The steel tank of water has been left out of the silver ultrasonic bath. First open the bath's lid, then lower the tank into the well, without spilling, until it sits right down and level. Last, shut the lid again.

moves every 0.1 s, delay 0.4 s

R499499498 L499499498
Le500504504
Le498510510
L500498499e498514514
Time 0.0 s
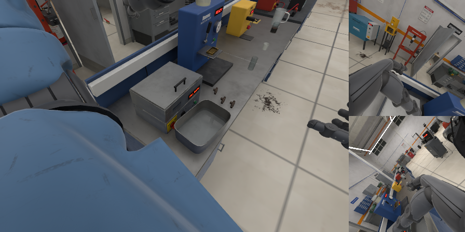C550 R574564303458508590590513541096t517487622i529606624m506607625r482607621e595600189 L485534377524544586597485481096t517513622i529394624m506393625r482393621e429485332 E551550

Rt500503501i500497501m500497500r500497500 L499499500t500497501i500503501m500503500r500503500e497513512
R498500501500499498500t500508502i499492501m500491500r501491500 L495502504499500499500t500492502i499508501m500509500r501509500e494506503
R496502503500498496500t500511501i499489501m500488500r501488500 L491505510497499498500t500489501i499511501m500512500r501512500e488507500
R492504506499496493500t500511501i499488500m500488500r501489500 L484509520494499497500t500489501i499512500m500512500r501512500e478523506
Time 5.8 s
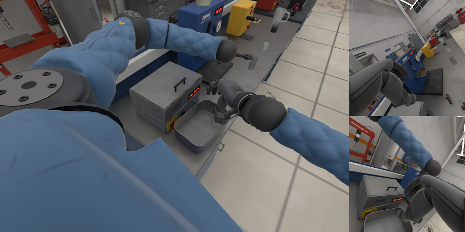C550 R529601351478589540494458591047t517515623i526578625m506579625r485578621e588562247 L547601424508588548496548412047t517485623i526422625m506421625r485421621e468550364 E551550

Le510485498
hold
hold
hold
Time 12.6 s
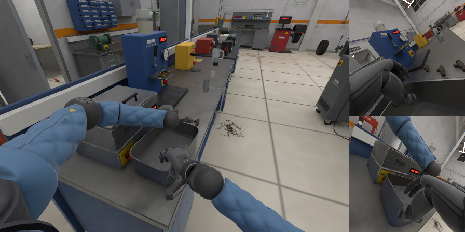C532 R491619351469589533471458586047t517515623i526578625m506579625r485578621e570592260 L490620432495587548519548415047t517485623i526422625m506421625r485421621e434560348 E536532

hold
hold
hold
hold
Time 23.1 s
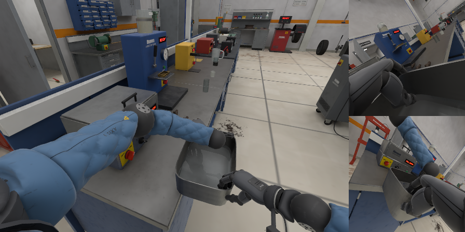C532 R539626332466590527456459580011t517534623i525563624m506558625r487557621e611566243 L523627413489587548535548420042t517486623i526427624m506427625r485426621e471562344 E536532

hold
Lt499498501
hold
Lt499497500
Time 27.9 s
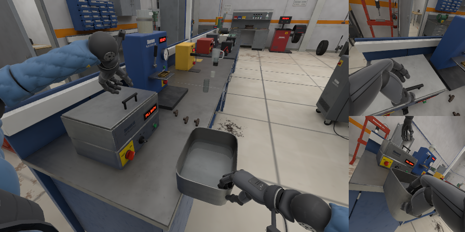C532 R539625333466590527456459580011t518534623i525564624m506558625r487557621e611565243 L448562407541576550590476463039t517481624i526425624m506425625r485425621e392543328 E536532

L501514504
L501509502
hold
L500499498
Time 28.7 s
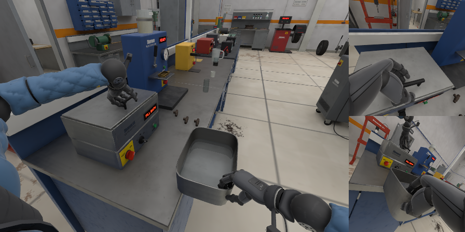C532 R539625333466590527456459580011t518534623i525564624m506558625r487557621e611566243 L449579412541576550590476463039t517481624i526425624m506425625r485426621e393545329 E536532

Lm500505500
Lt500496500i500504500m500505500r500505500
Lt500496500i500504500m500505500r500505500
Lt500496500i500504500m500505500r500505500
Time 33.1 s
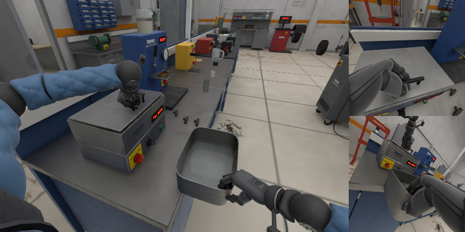C532 R540626332466590527456459580011t517534623i525564625m506558625r487557621e611565243 L460580407538577551591477467000t517455621i525440625m506450623r487447621e399544334 E536532

hold
L506497496501499499500
L508497495t505475487r500504499
L513496493
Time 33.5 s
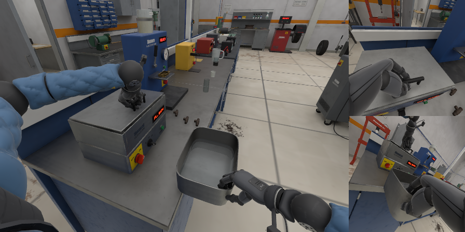C532 R540625332466590527456459580011t517533623i525564625m506558625r487556621e611565243 L461580407538577551592477467000t517455621i525440625m506450623r487446621e400543334 E536532

L517496491501499499500
L523496489
L527496488501498499500
L529496487
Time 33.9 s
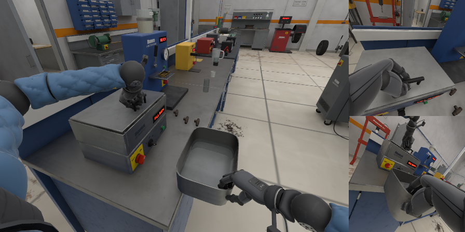C532 R540626332466590527456459580011t517533623i525564625m506558625r487556621e612565243 L462580407537577552592477468000t517454621i525440625m506450623r487445621e401543335 E536532

L528496487501498499500
L528496487501497499500
L528497487
L529497486500498498500e525493511
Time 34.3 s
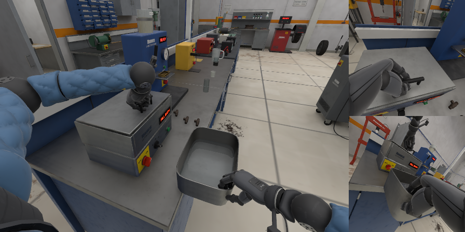C532 R540626332466590527456459580011t517533623i525564625m506558625r487556621e612565243 L471580403537577552592477469000t517454621i525440625m506450623r487445621e406542338 E536532

L530496486501498498500i498521492m500507497r500505498e525494509
L527495487501498499500
L523496488501497499500t506475486r500504499
L517496491
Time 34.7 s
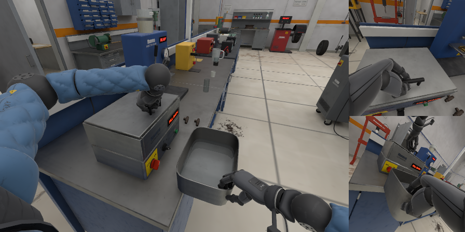C532 R540625332466590527456459580011t517533623i525564625m506558625r487556621e612565243 L481580399535577553593477471000t516454621i525440625m506450623r487443622e414542342 E536532

L513496492t507474486i499518492r500503499
L510496493
L509497494m500508496r500503500
L508496495t508474485r500502500
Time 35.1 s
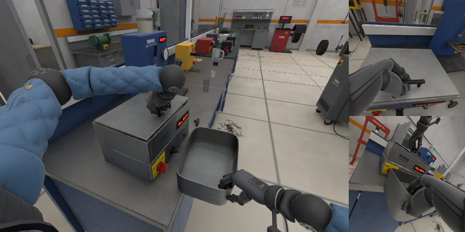C532 R540625332466590527456459580011t517534623i525564625m506558625r487556621e611565243 L489580395534577554593478472000t515455621i525442625m506450623r486442621e422540345 E536532

hold
L505496496
Lr500501501
L503496497
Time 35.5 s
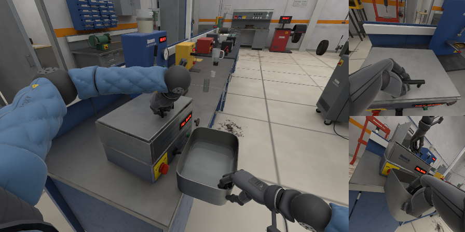C532 R540625332466590527456459580011t517534623i525564625m506558625r487556621e612565243 L492580394534577554594478473000t515455621i525441625m506450624r486441620e425540346 E536532

L501493498500497498500
L499488499500497497500
L495480502500498495500
L491472504500499494500
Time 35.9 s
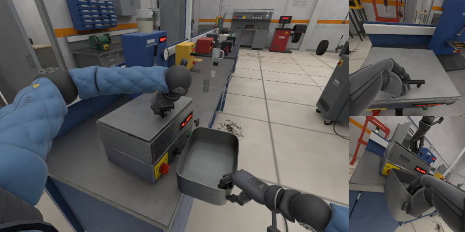C532 R540625332466590527456459580011t517533623i525564625m506558625r487556621e612565243 L493580394534577554594478473000t516455621i525441625m506450624r486440620e426539346 E536532

L485463507500501493500
L481457510499504492500t508473485m500508495r500497502
L476454512498506492500
L472455514498507492500i498520492r499493504
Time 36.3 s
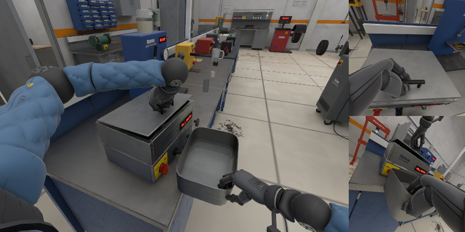C532 R539625333466590527456459580011t517534623i525564625m506558625r487556621e611565243 L491574395537577552593473473000t516455621i525442625m506451623r486442620e424538346 E536532

Rt501531485i499484494r500499500 L469458516498506492500
L466461517498504492500i498522491r499490506
L464465519499501492500
L462469519499499492500
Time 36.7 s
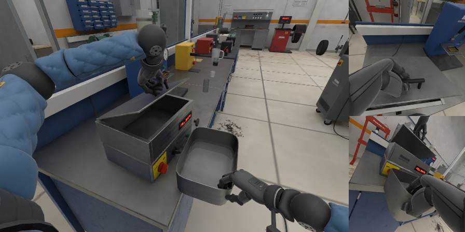C532 R539625333466590527456459580011t517533623i525564625m506558625r487556621e611565244 L483557400550574546586462467000t518454621i525440625m506451623r487448617e414535342 E536532

L459474520499497492500t506474485i498523490m500508496r499487507
L458479521499496492500
L456484521499496492500e495495496
L458488520500496493500t505474485m500506497r500498502
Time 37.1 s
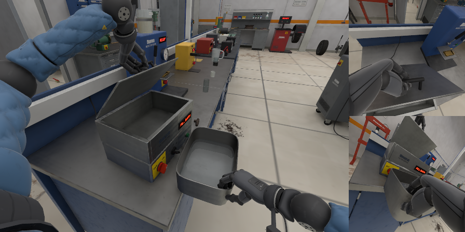C532 R539625333466590527456459580011t517533623i525564625m506558625r487556621e611565244 L468541408561569539579450465000t519453621i525439626m506452623r487450617e407533338 E536532

L463491516500497494500m500504498r501509497
L469494512500498494500t503479488m500502499r501511495
L475495509500498495500i498523490m500503499r501507497
L479496506500498497500t502482490m500504498r500504498
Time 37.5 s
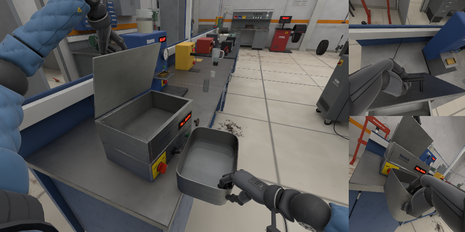C532 R539626332466590527456459580011t517533623i525564624m506558625r487556621e611565243 L450535418568563538574439471000t519450619i525441625m506455621r486438624e404532335 E536532

L485496504500498498500r500502499
L489493501t503481489m500504497
L495492499501499499500r500499501
Lm500503498r500502499
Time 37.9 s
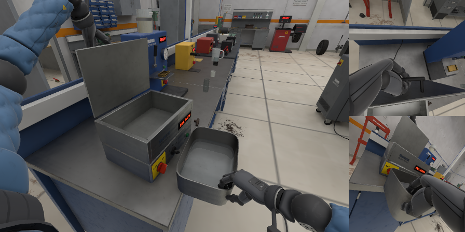C532 R539626332466590527456459580011t517533623i525564624m506558625r487556621e611565243 L437535425572558538569432475000t519449619i525442625m506455622r487446620e404531335 E536532

hold
L501492496502500501500
hold
hold
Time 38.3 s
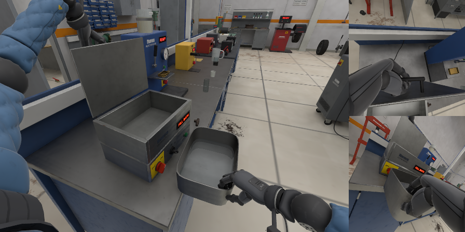C532 R539626332466590527456459580011t517533623i525564624m506558625r487556621e611565243 L433535427573557539567430477000t519448619i525442625m506456621r487446620e405531335 E536532

L501495497t501490495i499513496m500501500r500502499
L500495497t500499500i500501500m500501500r500501500
L499495497t500501500i500499500m500499500r500499500
Lt500501500i500500499m500498500r500498500
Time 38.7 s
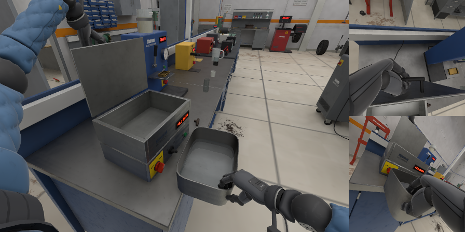C532 R540626332466590527456459580011t517533623i525564624m506558625r487556621e611565243 L433535427572557539568430476000t519448619i525441625m506455621r487446620e404531335 E536532

L498496498t500502500i500501499m500498500r500497500
L497497498t499503500i500501499m500497500r500497500
Lt498513502i500496499m500488501r499492500
Lt498522504i501490498m500480502r499491500
